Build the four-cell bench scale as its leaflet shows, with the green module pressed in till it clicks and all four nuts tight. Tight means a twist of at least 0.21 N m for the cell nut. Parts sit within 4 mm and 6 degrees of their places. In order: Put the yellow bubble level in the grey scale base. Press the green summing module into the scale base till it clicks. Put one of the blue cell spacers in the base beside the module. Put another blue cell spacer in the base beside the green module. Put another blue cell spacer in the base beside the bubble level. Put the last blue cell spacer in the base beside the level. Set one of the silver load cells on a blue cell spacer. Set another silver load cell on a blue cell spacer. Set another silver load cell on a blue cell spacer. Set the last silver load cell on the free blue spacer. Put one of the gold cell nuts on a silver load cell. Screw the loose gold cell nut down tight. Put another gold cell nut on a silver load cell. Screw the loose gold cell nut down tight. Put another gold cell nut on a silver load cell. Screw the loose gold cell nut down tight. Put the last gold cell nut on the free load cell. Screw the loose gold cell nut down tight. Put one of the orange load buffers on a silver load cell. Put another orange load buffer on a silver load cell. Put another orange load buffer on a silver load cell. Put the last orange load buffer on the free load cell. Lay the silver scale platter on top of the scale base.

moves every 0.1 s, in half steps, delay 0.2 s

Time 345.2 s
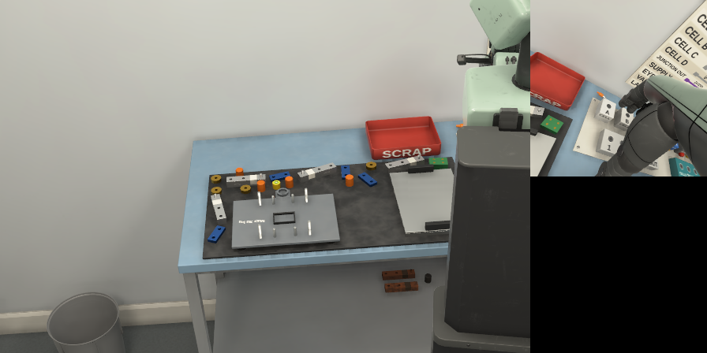C535 R620741663500600500517500598115t519487648i527625649m505626650r484626645e607749579

hold
B500500502
B500500507
B500500514
B500500522
R497500501 B500500529
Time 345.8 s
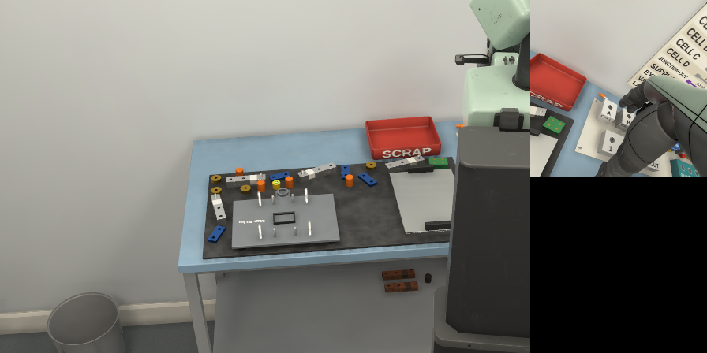C535 R617741664500600500516500599115t519487648i527625649m505626650r484626645e607749580

B500500535
B500500541
R498500499 B500500546
B500500551
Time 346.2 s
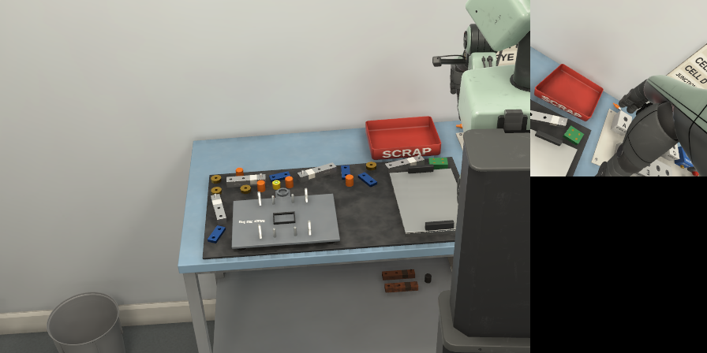C535 R600741666500600500507500600115t519487648i527625649m505626650r484626645e599749581

B500500556
R497498500 B500500559
B500500562
B500500565
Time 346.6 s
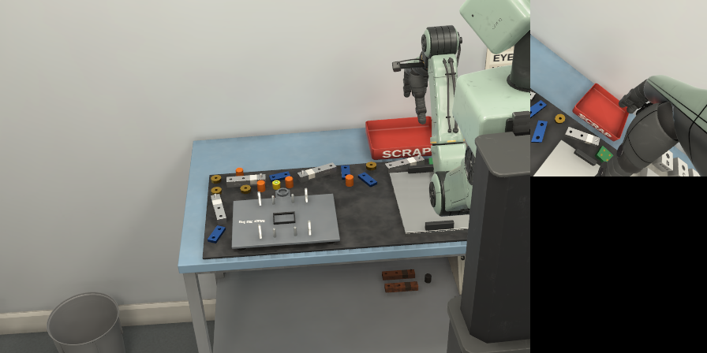C535 R571741665500600500490500600115t519487648i527625649m505626650r484626645e584749581

B500500566
B500500567
B500500567
B500500567
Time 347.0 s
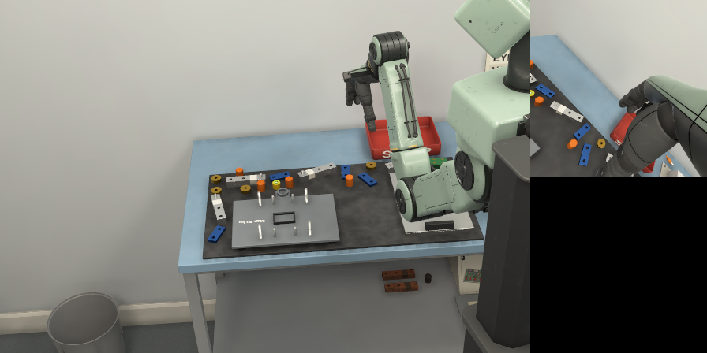C535 R540740660500600500473500596115t519487648i527625649m505626650r484626645e565749579

B500500565
B500500563
B500500560
B500500556
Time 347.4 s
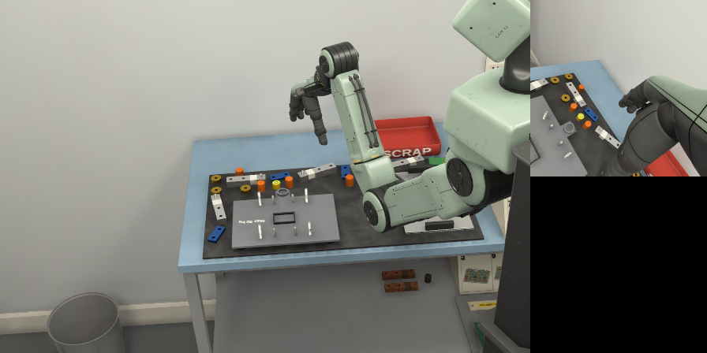C535 R502740644500600500452500588115t519487648i527625649m505626650r484626645e547749572

B500500551
B500500547
R502500501 B500500542
B500500535
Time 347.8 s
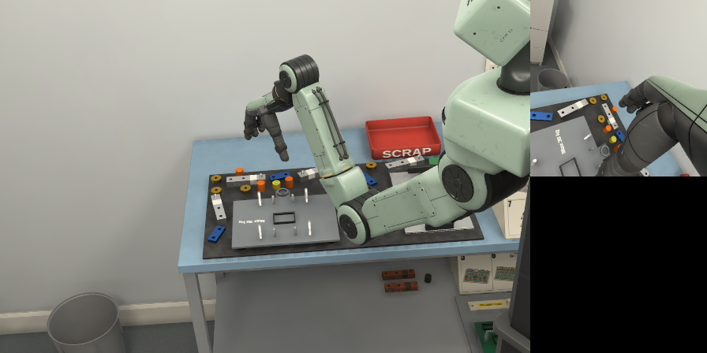C535 R477740627500600500438500578115t519487648i527625649m505626650r484626645e533749564

B500500529
B500500522
B500500516
R502500502 B500500509
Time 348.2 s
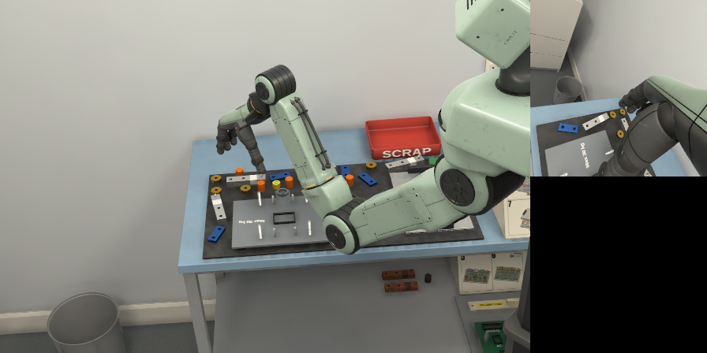C535 R463741615500600500430500571115t519487648i527625649m505626650r484626645e525749557

B503500503
B513500500
B527500499
B538500499
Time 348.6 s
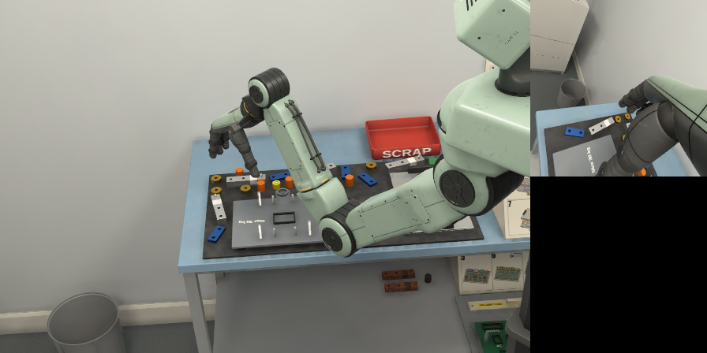C535 R460740613500600500428500570115t519487648i527625649m505626650r484626645e523749555

B541500500
B537500500
B526500500
hold
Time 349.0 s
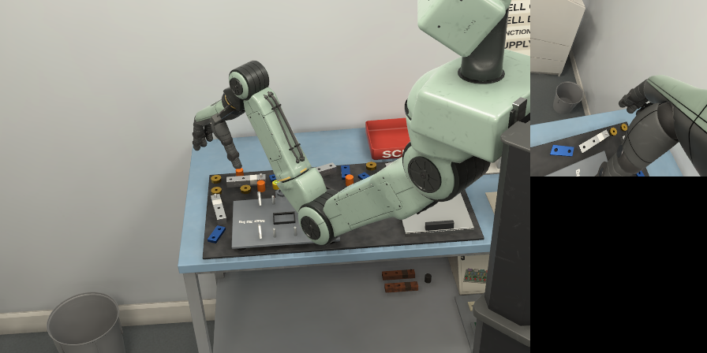C535 R447741625500600500428500570115t519487648i527625649m505626650r484626645e512749566

hold
hold
hold
hold
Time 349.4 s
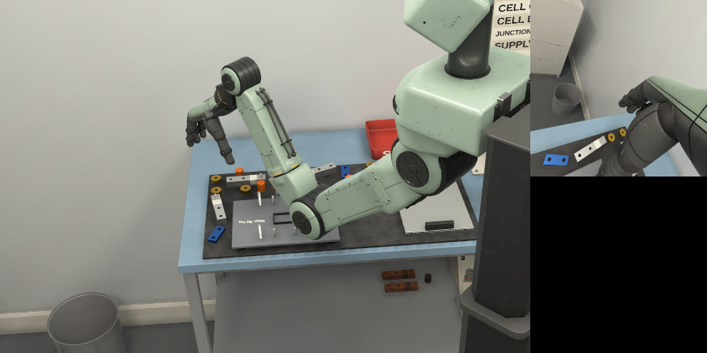C535 R445740628500600500428500570115t519487648i527625649m505626650r484626645e507749570

E498500
E483500
E455501
E421502
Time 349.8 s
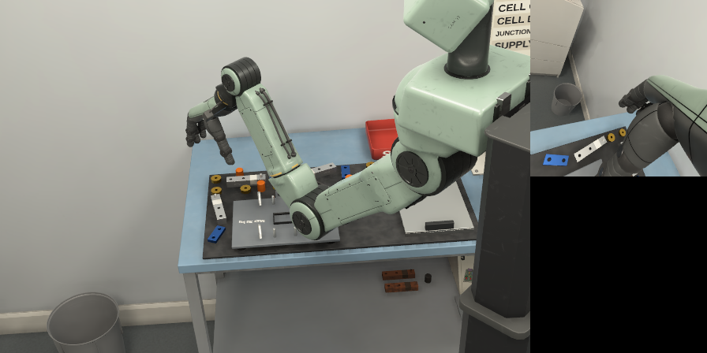C535 R445741628500600500428500570115t519487648i527625649m505626650r484626645e508749570

E391503
E371503
E365504
E373503
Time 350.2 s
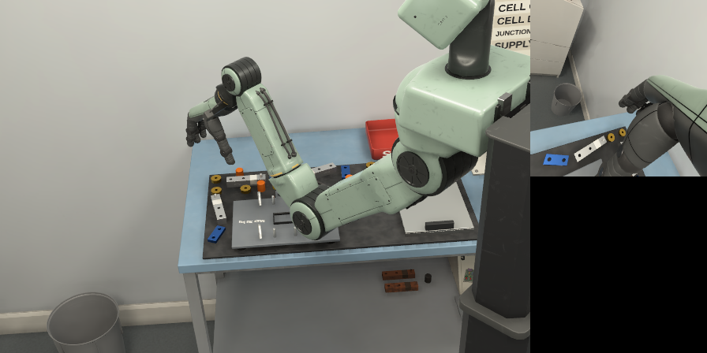C535 R445741628500600500428500570115t519487648i527625649m505626650r484626645e508749570

E395503
E428502
hold
hold
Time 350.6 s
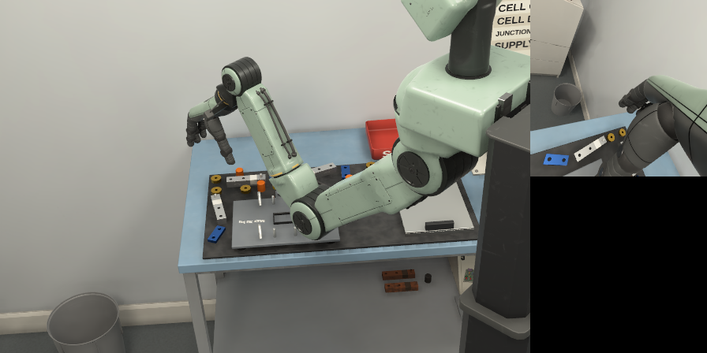C535 R445741628500600500428500570115t519487648i527625649m505626650r484626645e508749570

hold
hold
hold
hold
hold
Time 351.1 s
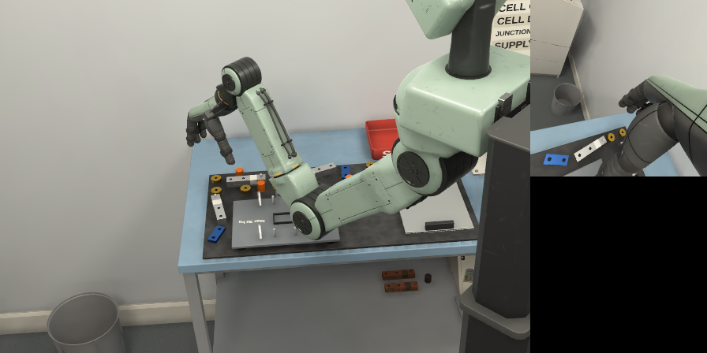C535 R445741628500600500428500570115t519487648i527625649m505626650r484626645e508749570

hold
Ri501500500r500490501
Ri502500500m502500500r500456495
Ri503500500r502427464
Rm503500500r503439441
Rr503471447
Rm501500500r501495473
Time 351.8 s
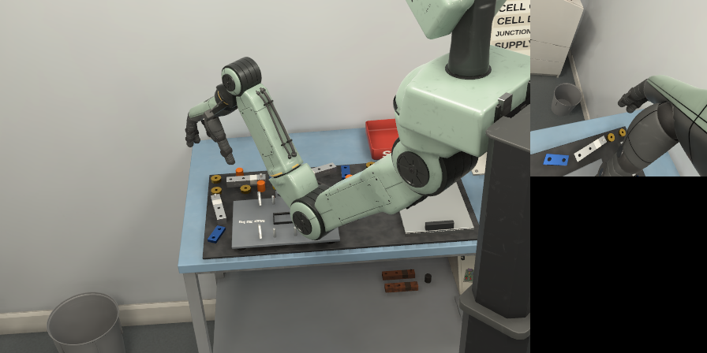C535 R445741628500600500428500570115t519487648i529625649m507626650r484577637e508749570

Rr500500490
Rr500500495
R505502504500502500500t500503501i500494501m500497500
R511508510500504500500t500507501i500491501m500493500
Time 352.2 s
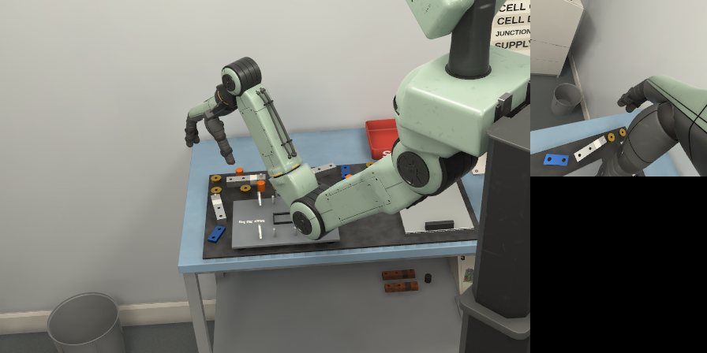C535 R445741628500600500428500570115t519487647i530625649m508626650r486548582e508749570

R523518522500510500500t500510501i500489500m500490500
R537530538500518500500t500510500i500490500m500489500
R552544554500524500500t500510500i500490500m500489500
R562554565500528500500t500510500i500490500m500489500
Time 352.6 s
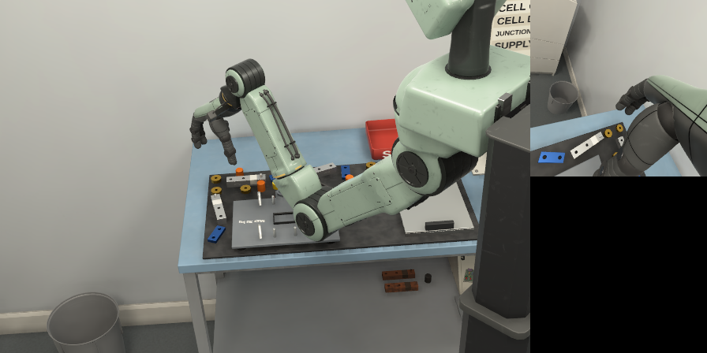C535 R449743631500600500433500574100t520496649i530613650m508617650r487548580e509750570

R567558569500532500500t500511500i500489500m500490500
R568558570500532500500t500511500i500489500m500490500
R568558570501532498500t500511500i500489500m500489500
R568560570503532499500t500510500i500489500m500489500
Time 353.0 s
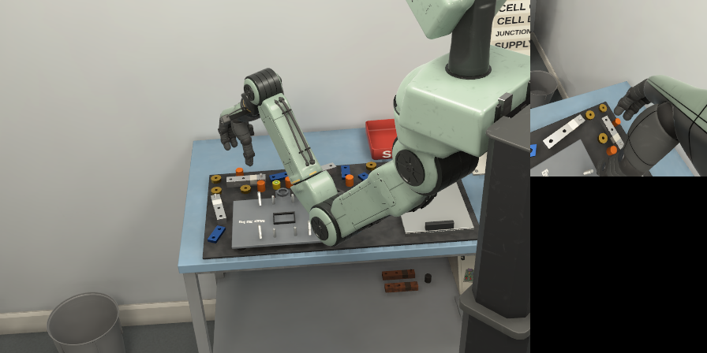C535 R462755646500600499451501587074t520509649i530600650m508603650r487548580e518755571

R563560563502528501500t500510500i500489500m500489500
R553560552500524500500t500509500i500489500m500489500
R537558538503518499500t500509500i500494500m500489500
R522558524503510499500t500510500i500494500m500495500
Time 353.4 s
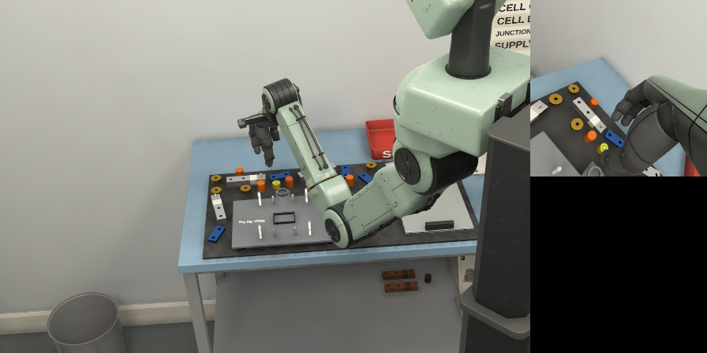C535 R477768660500600499471501596047t520522649i530586650m508589650r487548580e526758572

R509554509t500509500m500495500
R501546503503502499500t500504500m500496500
R500536500i500498500m500499500
R501524498t500505499i500496499m500497499r500500498
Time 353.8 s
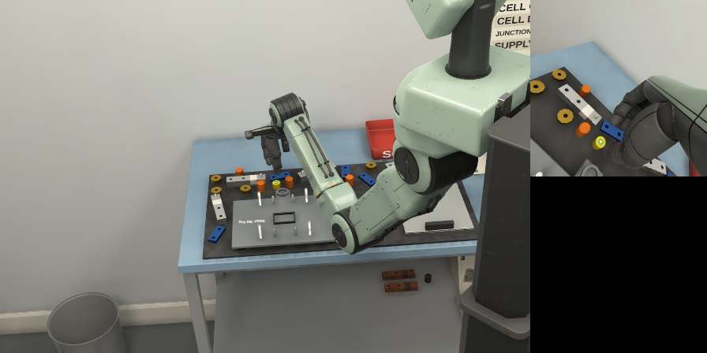C535 R481779665500600499477501597029t520532649i530579650m508581650r487548580e529761570

R500512500t500501500i501500500m500499500r500500499
Rt500501500
Ri500502500r500500501
hold
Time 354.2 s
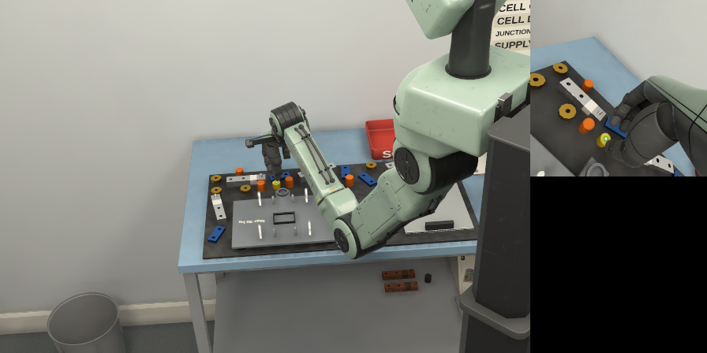C535 R481785665500600500478500598023t520535649i531576650m508578650r487548579e530763567

hold
R500508500
R500518500499500502500
R500532500
R500540500
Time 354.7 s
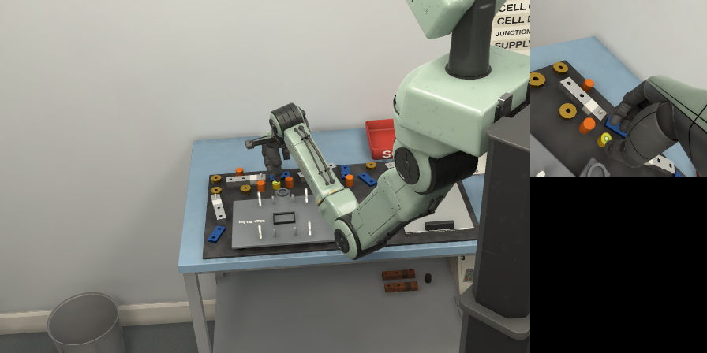C535 R481786665500600500478500598024t520535649i531578650m508578650r487548580e530763567

R500534500
R500522500
hold
R500502500
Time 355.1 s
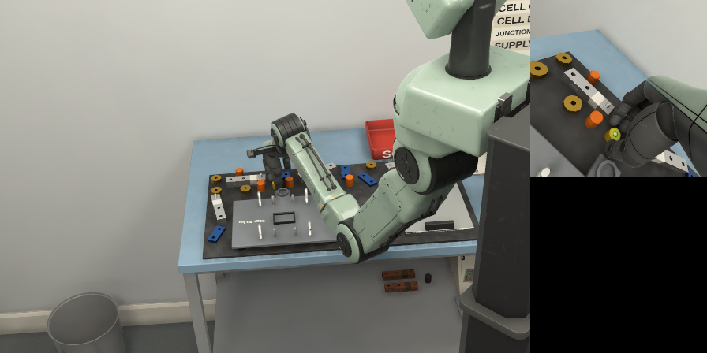C535 R481794665500600499478500598024t520535649i531578650m508578650r487548580e532764565

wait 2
Rt500504500i500497500m500496500
Rt500505500i500496500m500495500
Rt500505500i500496500m500495500
Rt500505500i500496500m500495500
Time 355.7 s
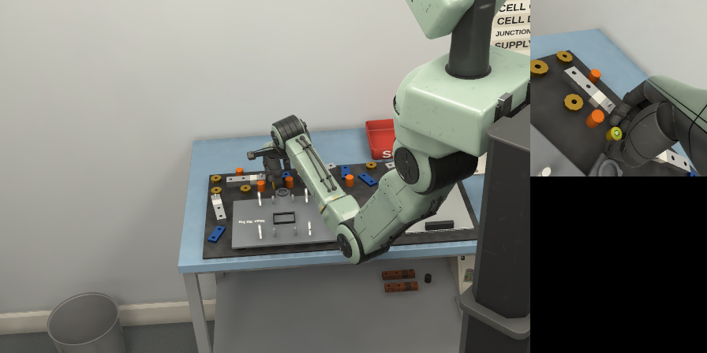C535 R481795665499600500478500598022t520536649i531577650m508577650r487548580e532765565

Rt500499500i500496500m500499500
Rt500502499i500499500m500498499
Rt500509497i499498499m500495498r500500498
Rt501517495i499495498m499493497r500500496
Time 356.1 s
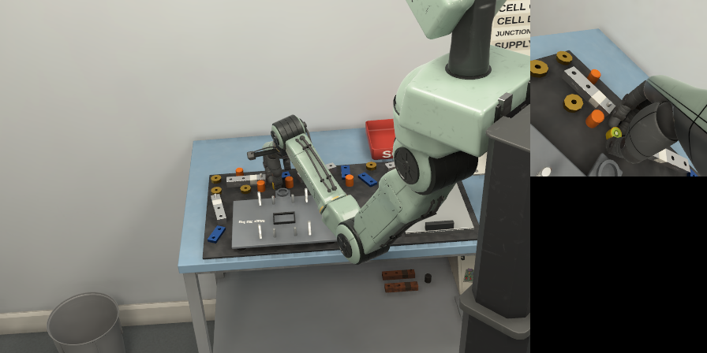C535 R481795665499600500478500598015t520538649i531573650m508573651r487548580e532765565

Rt501515496
Rt501513496r500500496
Rm500493497r500500497
Rr500500497
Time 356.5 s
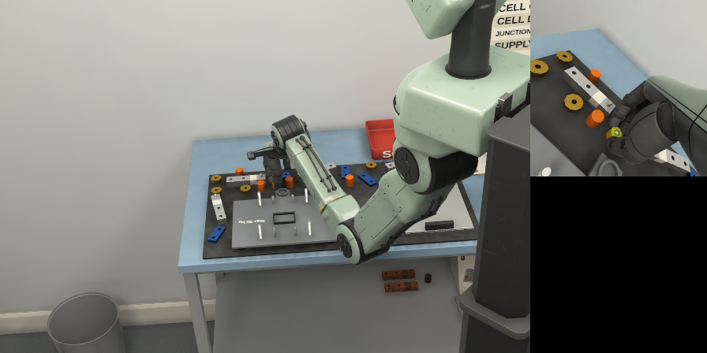C535 R481795665499600500478500598013t520541648i531573650m508572650r487548576e532765565

Ri499494498r500501497
hold
R500494500r500501497
R500482500
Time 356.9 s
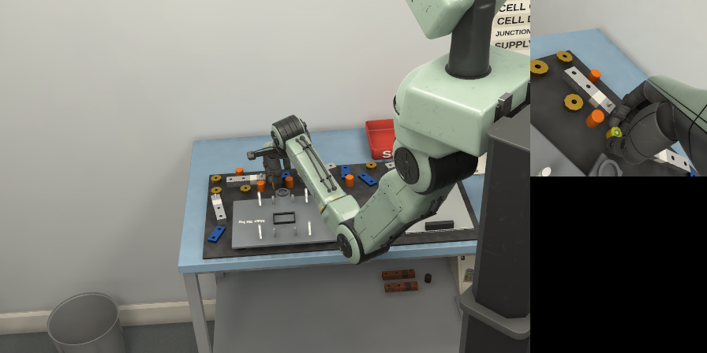C535 R481795665499600500478500598013t520541648i531573650m508572650r487548573e532765565

R501464498r500501497
R503448495500502500500
R507448481498506499500
R513464459498512499500t501513496r500502499
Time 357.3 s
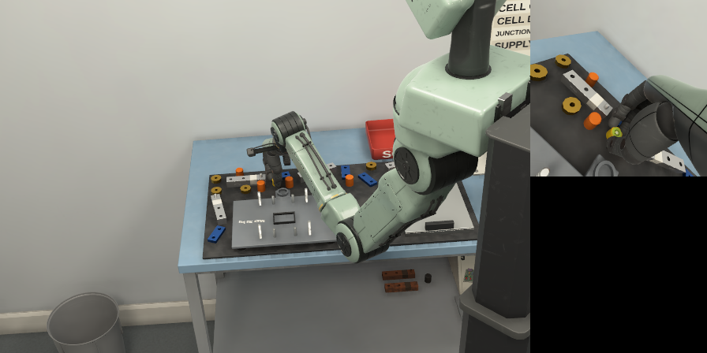C535 R481791665499600500478500598013t520541648i531573650m508572650r487550569e531764566

R516486448498514499500t501515496i499493498m500492497
R517502446498514499500t501517495i499492497m500491496
R513514459498512499500t502518494
R506524478m499490496
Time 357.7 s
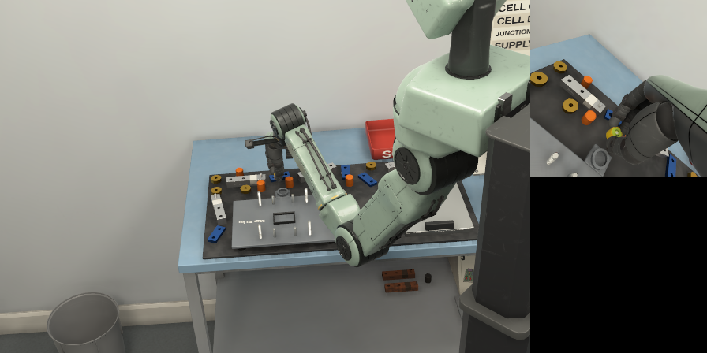C535 R484783657499600500486500599012t520541648i531572650m508572650r486552567e531766563

R501522494t501515495i498493498m499492496
R501512498t501512496i498494498m499493497
hold
Ri499494498
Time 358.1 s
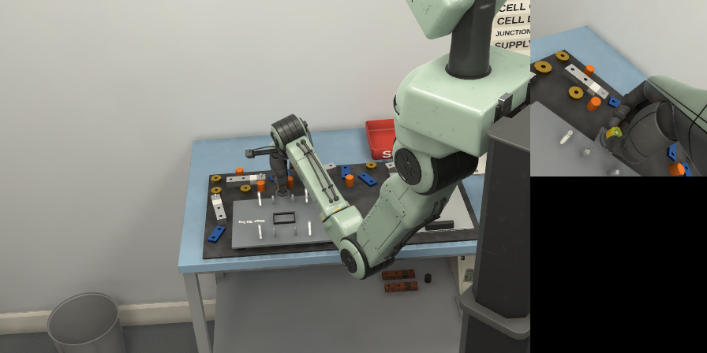C535 R485786651499600499491501600012t520541648i531572649m508572650r487552567e533769558

hold
hold
R501502498502502501500
R502502496
R503500495501500503500
